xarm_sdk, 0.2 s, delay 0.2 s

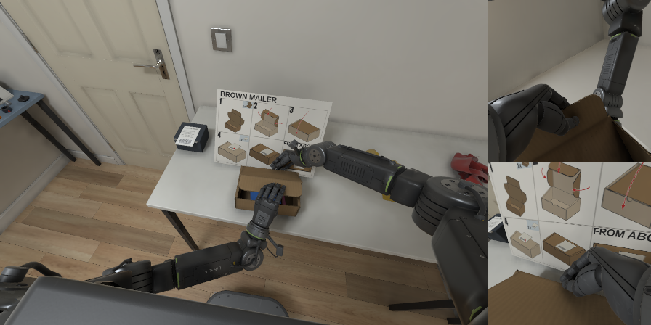R 581 -38 89, -26 67 -69, 93 -1 -36, 0, tips 11 37 103, 19 41 105, 3 44 106, -11 47 104, -23 46 92. L 430 -54 179, 94 -34 -3, -3 0 -100, 0, tips 16 -35 103, 19 -45 106, 4 -45 105, -10 -44 103, -23 -45 92. Base. Head 8 52. Camera 125 10 683, 61 9 -79, 14 -99 0
right.set_servo_cartesian([581.3, -38.0, 88.8, -152.3, -38.8, 71.4])
right.set_gripper_position(0)
right.move_thumb(11.4, 36.5, 103.2)
right.move_index(19.1, 41.3, 105.3)
right.move_middle(3.2, 44.2, 106.2)
right.move_ring(-10.9, 46.6, 103.8)
right.move_little(-23.4, 46.1, 92.4)
left.set_servo_cartesian([430.4, -53.6, 178.5, -91.6, -0.4, -110.0])
left.set_gripper_position(0)
left.move_thumb(15.8, -35.1, 102.9)
left.move_index(18.7, -45.3, 106.2)
left.move_middle(4.0, -44.6, 105.4)
left.move_ring(-10.5, -43.7, 103.0)
left.move_little(-22.9, -44.5, 92.4)
base.move(0.0, 0.0, 0.0)
head.move(8.1, 52.0)

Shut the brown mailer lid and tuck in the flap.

right.set_servo_cartesian([579.0, -37.8, 85.6, -151.5, -38.5, 70.7])
right.move_thumb(13.9, 49.1, 98.4)
right.move_index(17.1, 32.5, 101.4)
right.move_middle(3.3, 37.7, 103.0)
right.move_ring(-10.2, 41.4, 101.5)
right.move_little(-23.2, 43.0, 91.4)
left.set_servo_cartesian([446.0, -53.9, 168.1, -86.0, 1.2, -108.6])
left.move_thumb(14.3, -45.3, 99.2)
left.move_index(16.9, -34.5, 101.9)
left.move_middle(3.7, -40.4, 103.0)
left.move_ring(-10.6, -40.3, 101.4)
left.move_little(-22.6, -41.3, 91.3)
base.move(-0.1, 0.0, 0.0)
